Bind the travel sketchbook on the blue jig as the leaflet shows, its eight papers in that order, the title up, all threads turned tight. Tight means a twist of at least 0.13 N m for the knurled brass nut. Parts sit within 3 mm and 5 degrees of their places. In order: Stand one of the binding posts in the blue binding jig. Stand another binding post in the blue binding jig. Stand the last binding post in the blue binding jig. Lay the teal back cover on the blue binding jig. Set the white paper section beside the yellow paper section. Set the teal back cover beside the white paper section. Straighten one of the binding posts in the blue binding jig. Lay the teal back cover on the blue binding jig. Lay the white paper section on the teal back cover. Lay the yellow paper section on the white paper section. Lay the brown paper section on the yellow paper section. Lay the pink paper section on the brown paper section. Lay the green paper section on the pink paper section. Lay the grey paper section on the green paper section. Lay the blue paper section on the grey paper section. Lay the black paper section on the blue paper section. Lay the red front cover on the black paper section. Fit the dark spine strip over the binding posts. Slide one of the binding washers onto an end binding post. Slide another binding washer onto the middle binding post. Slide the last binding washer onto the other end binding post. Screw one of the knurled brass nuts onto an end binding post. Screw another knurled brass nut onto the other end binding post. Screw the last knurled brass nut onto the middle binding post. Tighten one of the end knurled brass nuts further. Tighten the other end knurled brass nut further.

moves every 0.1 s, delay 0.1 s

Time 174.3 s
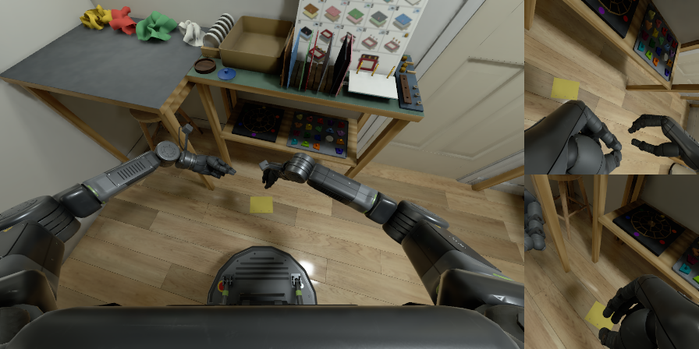C562 R507658323465588469487528595013t515533624i521561626m504560625r487561621l473563609e593604270 L474641327591518462491420441000t514461623i519451625m506457569r490459561l478460555e389587266 E500552

R512517486478525512500 L505528486486489505500
R512516487479525511500 L504527487487489505500
R513515487479524510500 L504527486488489505500
R513514488480524510500 L503525486488490505500
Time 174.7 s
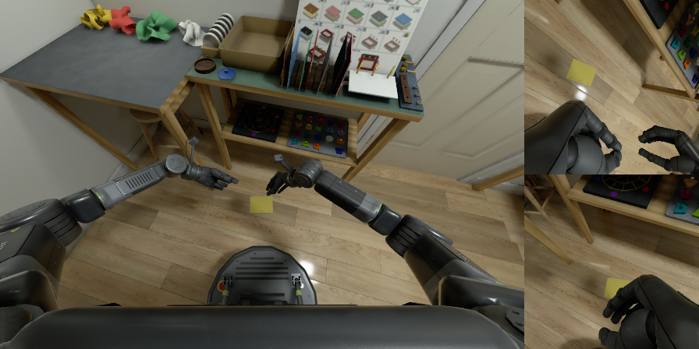C562 R510664317440570462512555583013t515533624i521561626m504560625r487561621l473563609e595608262 L476652322594518472504410456000t514461623i519451625m506457569r490459561l478460555e390588265 E500552

R514513489480523509500 L503523486488490505500i500499500
R513513489481522509500 L503522486489490505500
R514512490482521508500 L503521486490490504500
R514512489482521507500 L502520486491491504500i500498500
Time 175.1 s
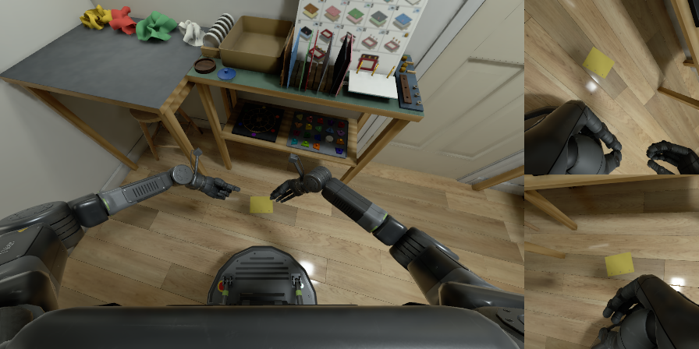C562 R514669313422552467525576560013t515533624i521561626m504560625r487561621l473563609e597611255 L477661318596520482514405471000t514462623i519451625m506457569r490459561l478460555e391590265 E500552

R514510491483520506500 L502519487491491504500i500498500
R514510491484519506500 L502517488492492504500i500498500e502501502
R514509491485519506500 L502517487492492503500i500498500e502501502
R514509491486518505500 L501515488493493503500i500498500
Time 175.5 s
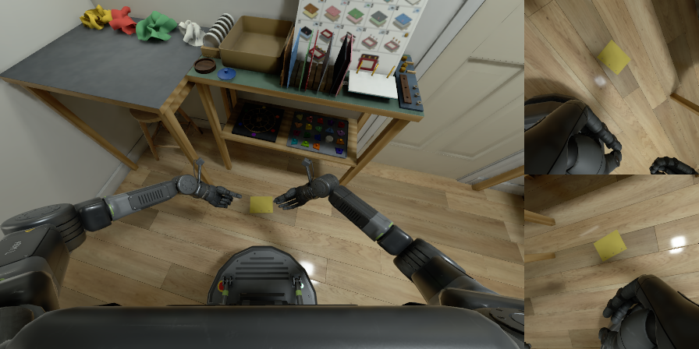C562 R519672311410539479531589534013t515533624i521561626m504560625r487561621l473563609e598612249 L478669313597523491521404484000t514462623i519451625m506457569r490459561l478460555e391591265 E500552

R512508492487516505500e506500489 L501514488493493503500i500498500
R512508493487515505500 L501513489494493503500i500498500
R512507493488514504500 L501511489494494503500i500498500
R512506494489512503500 L501510491495495502500i500498500
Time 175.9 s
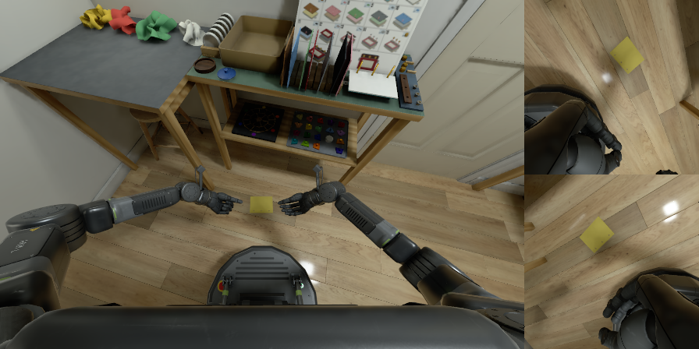C562 R523675308405530493530595511013t515533624i521561626m504560625r487561621l473563609e600613244 L478674309597526498526404495000t514462623i519451625m506457569r490459561l478460555e392592265 E500552

R508503496493508502500 L501506494497497502500i500498500
L500503497499498501500i500498500
L500499499i500498500
Li500498500
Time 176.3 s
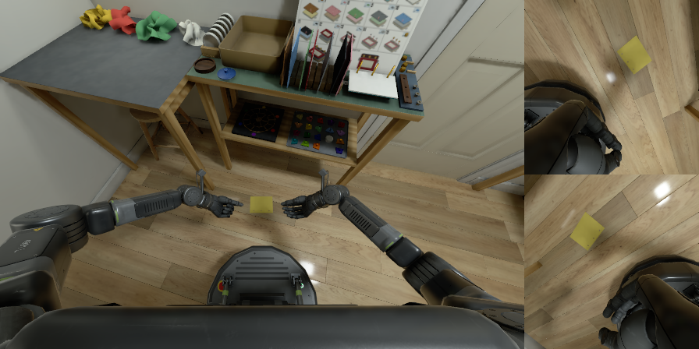C562 R526677307404528500528596500013t515533624i521561626m504560625r487561621l473563609e601613242 L478677308596528501528404500000t514462623i519451625m506457569r490459561l478460555e392592265 E500552

Li500498500
Li500498500
Li500498500
R499499500 L499499501i500498500
R498499500 Li500498500
Li500498500
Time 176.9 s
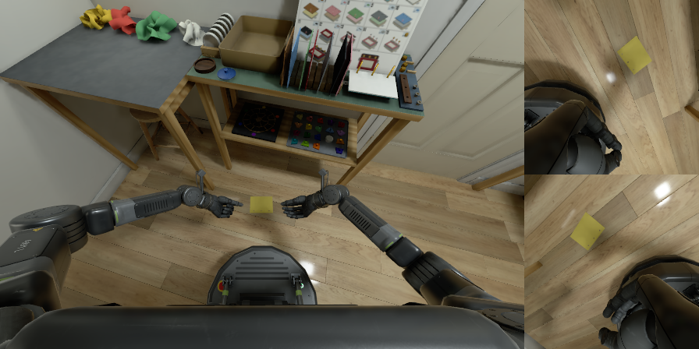C562 R526677308404528499528596500013t515533624i521561626m504560625r487561621l473563609e601613242 L478677308596528501528404500000t514462623i519451625m506457569r490459561l478460555e392592265 E500552

Li500498500
Li500498500
Li500498500
Lt502497499i500494501
Lt522487495i499464503m499500517r500501505l501501501
Lt540474484i501433494m498480547r499496534l501502515
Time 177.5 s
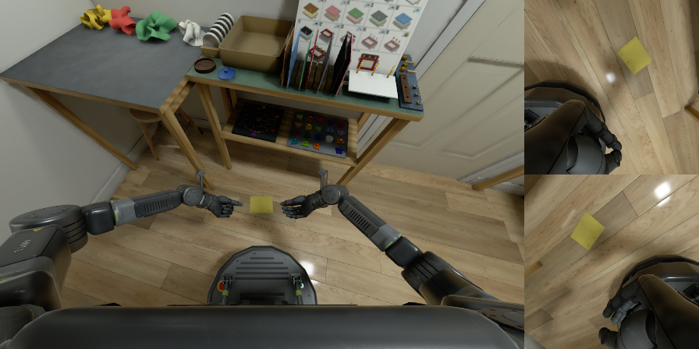C562 R525677308404528499528596500013t515533624i521561626m504560625r487561621l473563609e601613242 L478677308596528501528404500000t515461623i519449626m506457569r490459561l478460555e392592265 E500552

Lt543461471i507415473m497429553r495458558l494485542
Lt525456461i509434465m499397520r491404537l483443544
Lt503460463i507464473m500415491r493401502l479418514
Lt495475476i503489489
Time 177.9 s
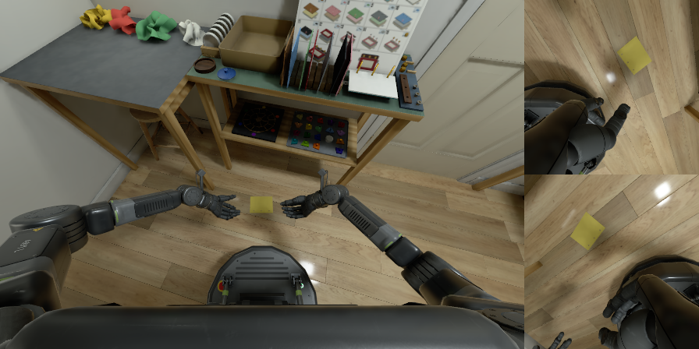C562 R526677308404528499528596500013t515533624i521561626m504560625r487561621l473563609e601613242 L478677308596528500528404500034t562417590i525362604m504374622r483395621l468428605e392592265 E500552

Lt494488490i501496495m500488491l497472486
Lt497496499m500493492r501494494l501492493
Rt504502500i500504501m500501501 Lt499498501i500499498l501496495
Rt527513497i501525501m499513505r500506502l499501500 Lt499498500r500499499
